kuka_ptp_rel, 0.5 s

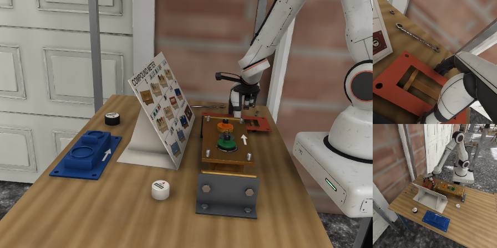R joints 59 22 132 -104 27 126, 255 -463 27, 0 0 -100, -17 -98 0, 133, tips 22 -10 176, 34 144 178, 9 144 178, -14 59 80, -31 59 73. Torso joints 575. Base. Camera 623 690 516, -13 -91 -40, -99 12 6

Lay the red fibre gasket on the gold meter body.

PTP_REL {A1 -4.84, A2 -10.71, A3 -0.24, A4 27.26, A5 10.64, A6 -23.02}
GRIP(118.3)
